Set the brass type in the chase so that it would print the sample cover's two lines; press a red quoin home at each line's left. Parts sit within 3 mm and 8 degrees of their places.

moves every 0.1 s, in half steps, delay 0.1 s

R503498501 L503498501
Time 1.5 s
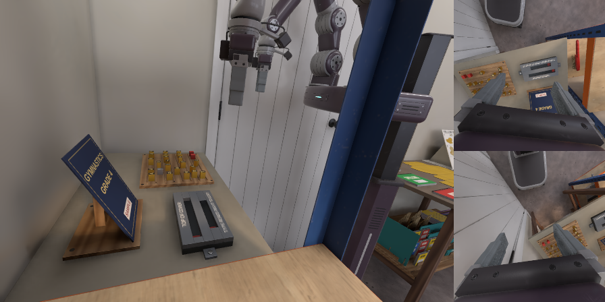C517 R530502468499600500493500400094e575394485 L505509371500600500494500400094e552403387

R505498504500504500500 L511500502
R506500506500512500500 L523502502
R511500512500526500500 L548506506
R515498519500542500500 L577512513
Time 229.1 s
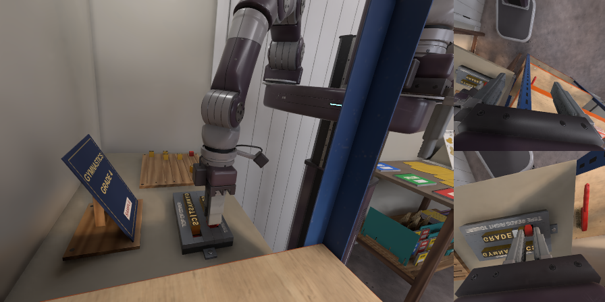C517 R497569343500600500534500406019e515454378 L565517331500600500561500421094e583395349

hold
R502500503
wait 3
R501498502500500500488
hold
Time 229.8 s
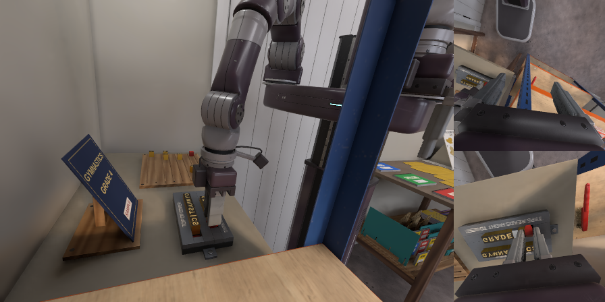C517 R497569343500600500534500406019e515454378 L565517331500600500561500421094e583395349

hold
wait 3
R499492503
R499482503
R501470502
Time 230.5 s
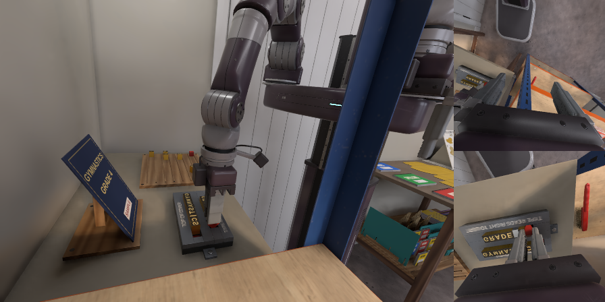C517 R497568343500600500534500406014e515454378 L565517331500600500561500421094e583395349

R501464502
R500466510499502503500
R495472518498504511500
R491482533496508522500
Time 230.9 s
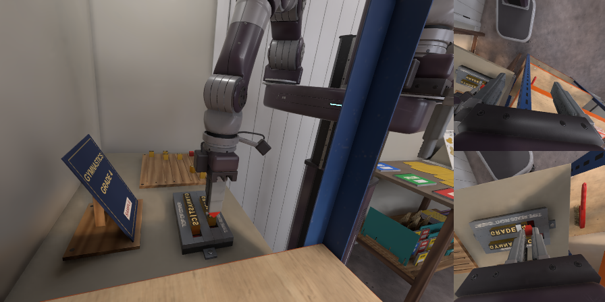C517 R497561344497600499533500405015e515448380 L565517331500600500561500421094e583395349

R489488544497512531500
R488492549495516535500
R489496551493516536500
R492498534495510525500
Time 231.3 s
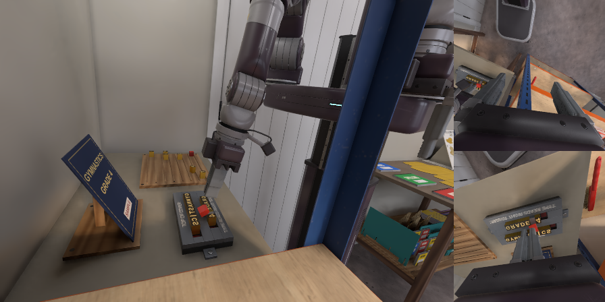C517 R494559354475597497523503403004e521443386 L565517331500600500561500421094e583395349

hold
hold
R500500500500500500519
R499502498501500494500
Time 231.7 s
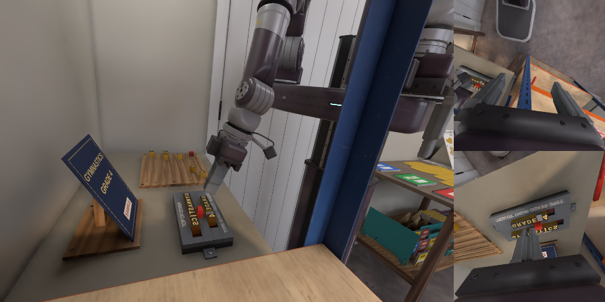C517 R493559356468595496520503402007e525445390 L565517331500600500561500421094e583395349

R497504495502498489500
R490508490504496481500
R486514483504496473500
R484518480503498469500
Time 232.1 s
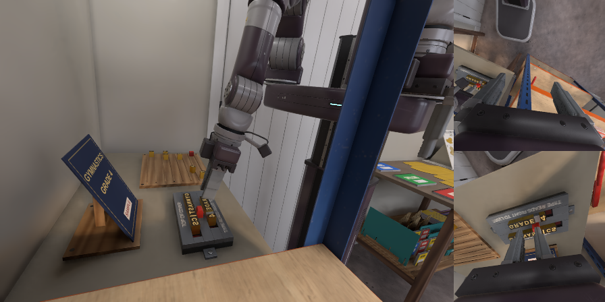C517 R492561354479598498522503403023e520444386 L565517331500600500561500421094e583395349

R485516481504496471500
R490510485502496477500
R496504491500498486500
R498500497500498493500
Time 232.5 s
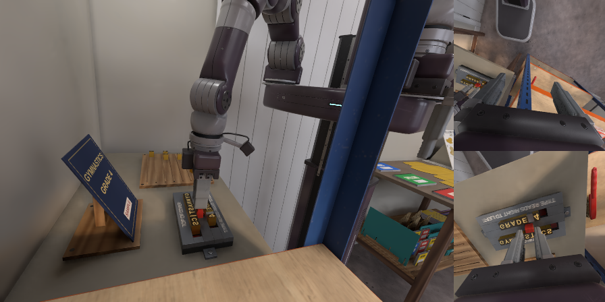C517 R489565350498600500524501403023e510447381 L564517331500600500561500421094e583395349

R500498500
hold
hold
R501506504
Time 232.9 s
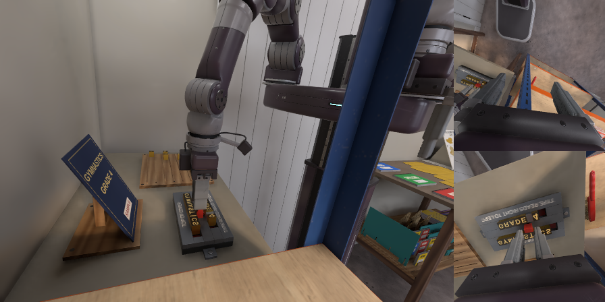C517 R489565350500600500525500403023e508448381 L565517331500600500561500421094e583395349

R501510504500498500500
R501512504
R501514502
R501512502
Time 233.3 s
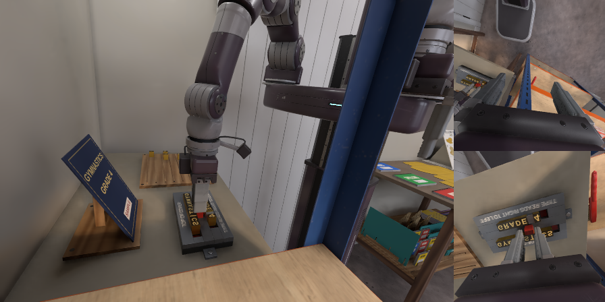C517 R489567350500600501526501403023e508450380 L565517331500600500561500421094e583395349

R501508502
R502506503
R501504502
hold
